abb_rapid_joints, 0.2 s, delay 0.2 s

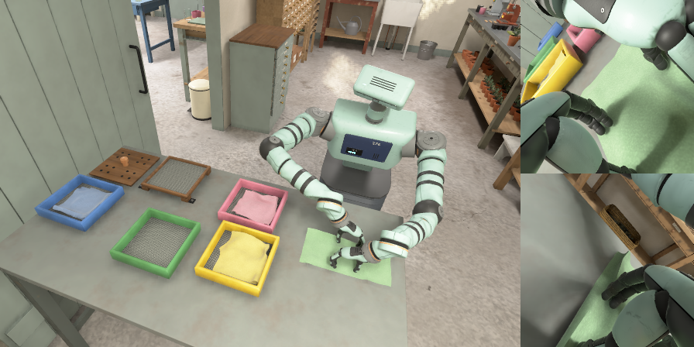R joints 104 47 -83 89 129 -56 -20, 555 6 15, 0 0 -100, 0 100 0, 52, tips 13 7 105, 18 71 105, 3 72 105. L joints 86 20 -26 53 107 -105 -21, 653 7 15, 0 0 -100, 0 100 0, 52, tips 13 -7 105, 18 -71 105, 3 -71 105. Torso joints 112. Base. Camera 1296 -103 858, -74 -23 -63, -33 94 4
T_ROB_R: MoveAbsJ [104.0,47.1,-82.7,89.5,129.1,-56.4,-19.8], vmax, fine, tool0;
T_ROB_R: g_MoveTo 51.6;
T_ROB_R: Set_thumb [13.0,7.2,104.6];
T_ROB_R: Set_index [18.1,71.3,105.1];
T_ROB_R: Set_middle [3.1,71.5,105.5];
T_ROB_L: MoveAbsJ [85.7,20.0,-26.4,53.3,107.2,-104.6,-20.8], vmax, fine, tool0;
T_ROB_L: g_MoveTo 51.7;
T_ROB_L: Set_thumb [12.6,-7.0,104.8];
T_ROB_L: Set_index [17.8,-71.4,105.2];
T_ROB_L: Set_middle [3.4,-71.2,105.2];
Set_torso [112.5];
Set_base [0.0,0.0,0.0];

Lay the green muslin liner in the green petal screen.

T_ROB_R: MoveAbsJ [103.6,46.9,-82.8,89.3,128.6,-56.1,-20.0], vmax, fine, tool0;
T_ROB_R: Set_thumb [13.2,7.3,104.9];
T_ROB_R: Set_index [17.2,71.5,105.1];
T_ROB_R: Set_middle [3.1,71.7,105.5];
T_ROB_L: MoveAbsJ [85.2,19.9,-26.3,53.3,106.9,-103.9,-21.1], vmax, fine, tool0;
T_ROB_L: g_MoveTo 51.9;
T_ROB_L: Set_thumb [13.1,-6.9,104.7];
T_ROB_L: Set_index [17.8,-71.6,105.2];
T_ROB_L: Set_middle [3.4,-71.4,105.3];
Set_base [-0.2,0.2,0.0];
